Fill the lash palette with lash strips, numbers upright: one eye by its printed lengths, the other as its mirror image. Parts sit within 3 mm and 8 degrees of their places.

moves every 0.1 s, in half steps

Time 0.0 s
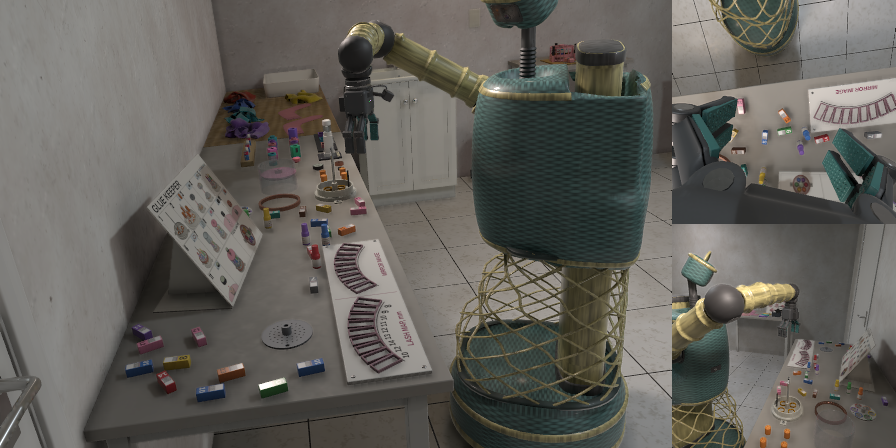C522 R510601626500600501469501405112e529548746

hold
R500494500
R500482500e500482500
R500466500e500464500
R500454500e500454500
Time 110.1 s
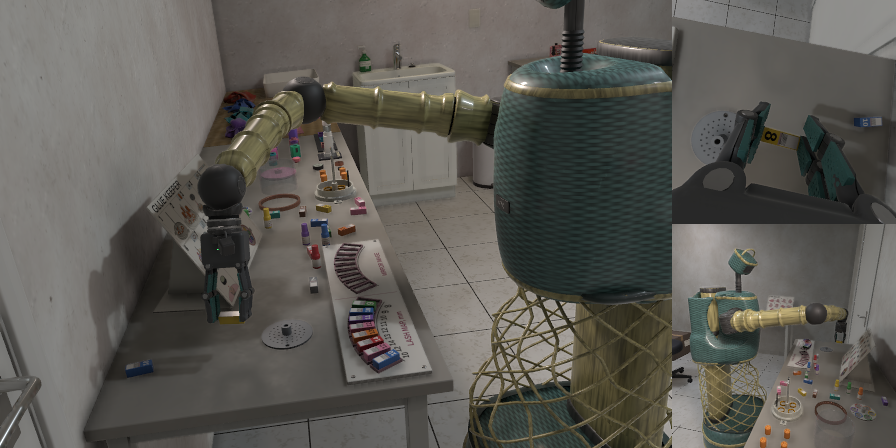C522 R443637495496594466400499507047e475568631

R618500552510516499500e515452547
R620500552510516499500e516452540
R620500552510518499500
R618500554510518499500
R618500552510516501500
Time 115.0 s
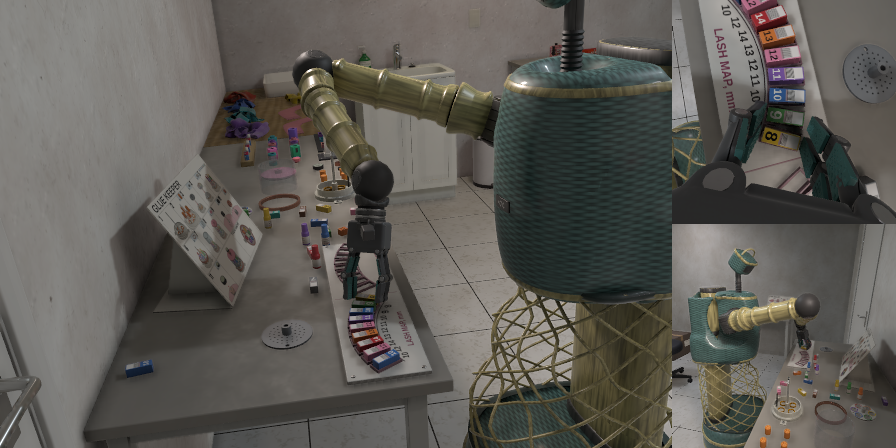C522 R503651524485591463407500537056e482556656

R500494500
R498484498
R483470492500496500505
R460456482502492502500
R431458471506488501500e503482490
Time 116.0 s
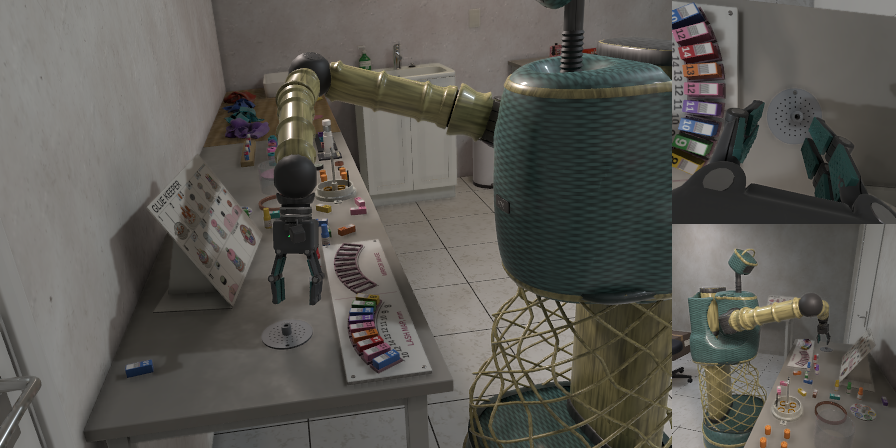C522 R467641508493595469401497515061e480557646

R380504448506478501500
R380502448506478501500
R382502450506480501500
R382502450506480503500
R380500448506480503500
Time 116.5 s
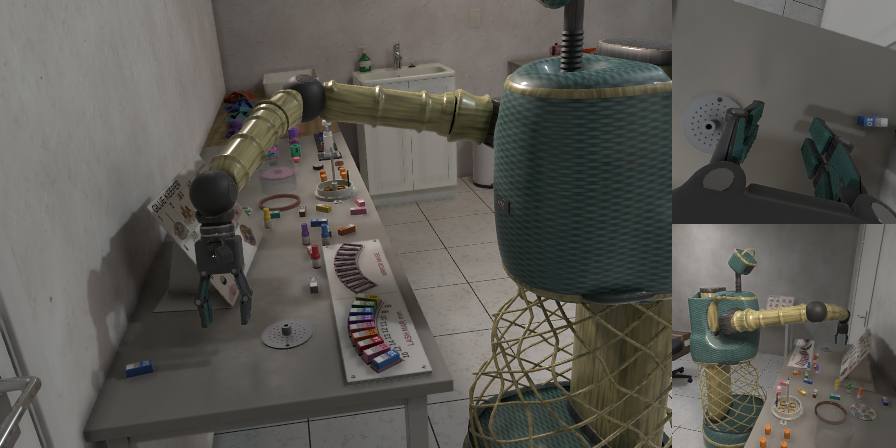C522 R434641495500597474400498494061e475567625

R380502448506480501500
R390504453506480501500
R403502458504482502500
R414502463504486502500
R426504468504488504500
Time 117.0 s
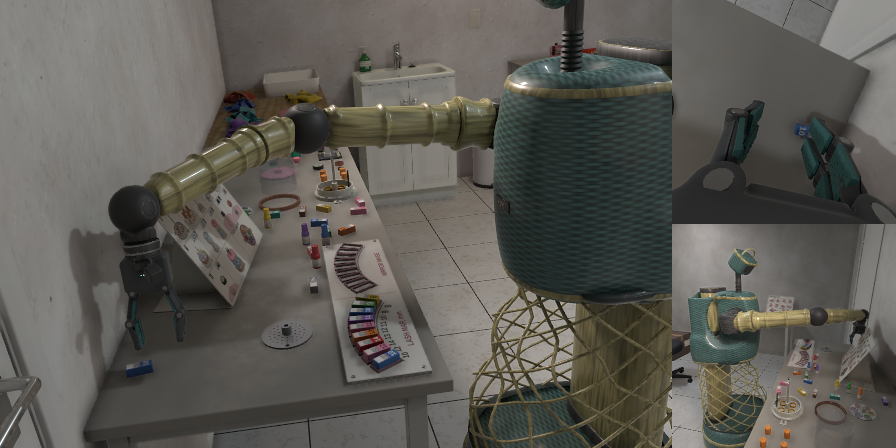C522 R407641483506597478403501477061e477579595

R439506472502490504500
R452510479502492504500
R468514487
R487520491502498502500
R494514497
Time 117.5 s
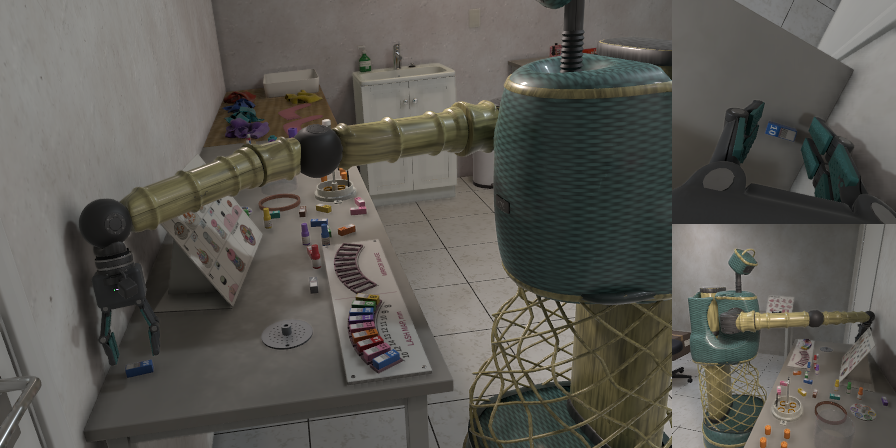C522 R398645479507598480404501471061e483587573

R496506500
hold
hold
hold
R502506500
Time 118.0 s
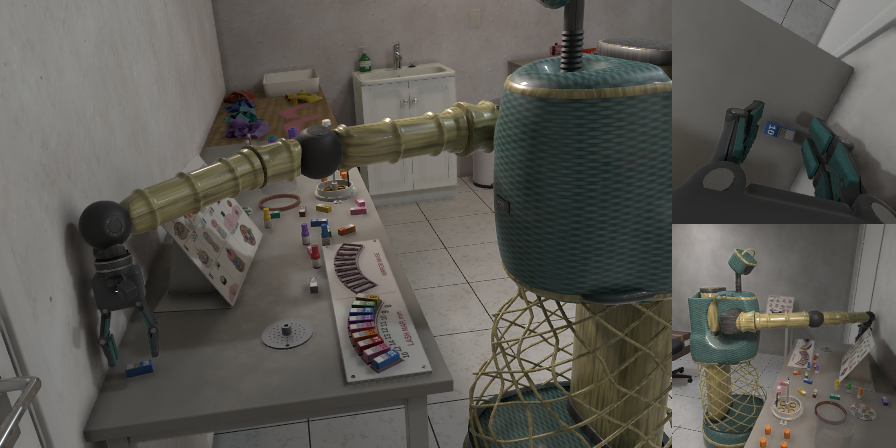C522 R398645479506598480404500472061e484587572

R502516500500502500500
R500528500
R500536500500502500500
R502528500
R500512502
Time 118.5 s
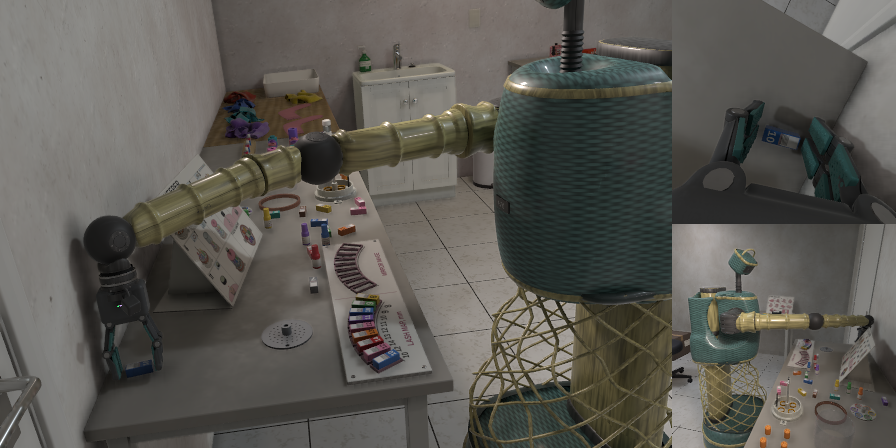C522 R398652479506598480404501473061e483591573

R500502502
hold
hold
R500500500500502500482
hold
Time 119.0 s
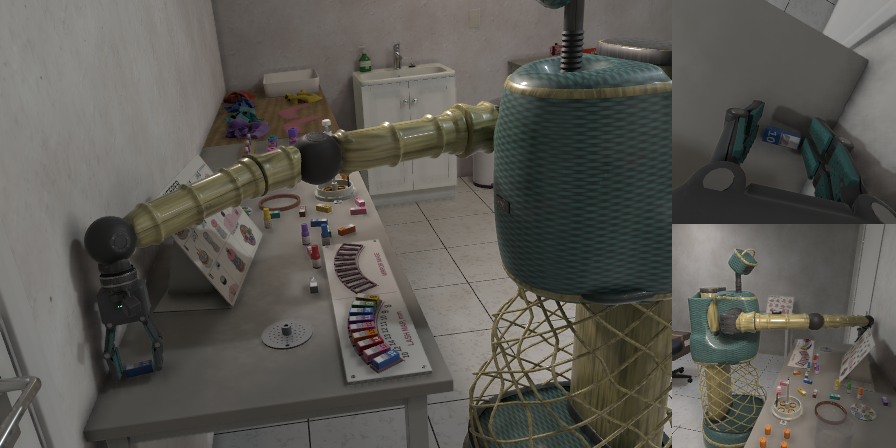C522 R398652479506598480404501474057e483591573

hold
hold
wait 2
R502488502
R507476505
R524460518498498500500
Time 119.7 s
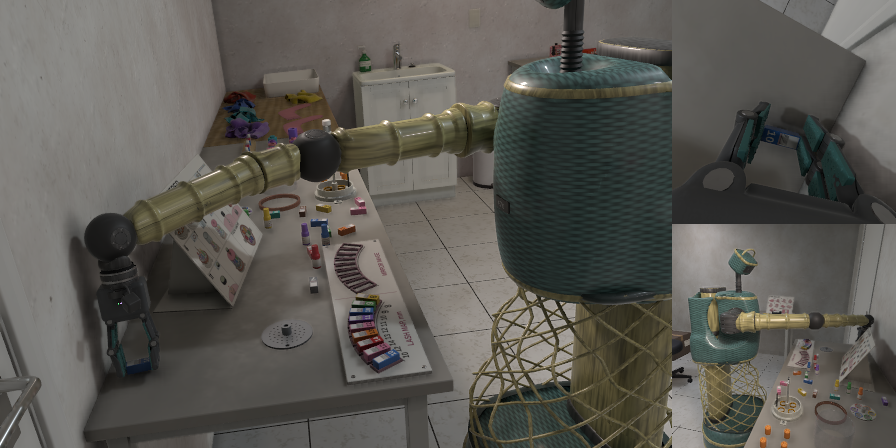C522 R398650480506598480403500474047e482589575

R544452532496498500500
R559464546496498498500
R570482553494498499500
R581494558494498499500
R592496569494496497500
